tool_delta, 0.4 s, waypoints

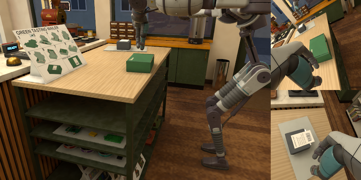R 24 168 1915, 17 86 -49, -50 50 71, 20, tips 21 38 153, 30 79 155, 6 79 154. L 35 183 1031, 0 100 0, 6 0 -100, 25, tips 22 -35 153, 30 -81 155, 6 -80 155. Base. Camera 1240, 0 39 92, 100 -1 0

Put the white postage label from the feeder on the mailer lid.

R522580455517524542500t500500500i500500499m499500500 L500500500500500500499t500500500i500500500m500500500 B500500500
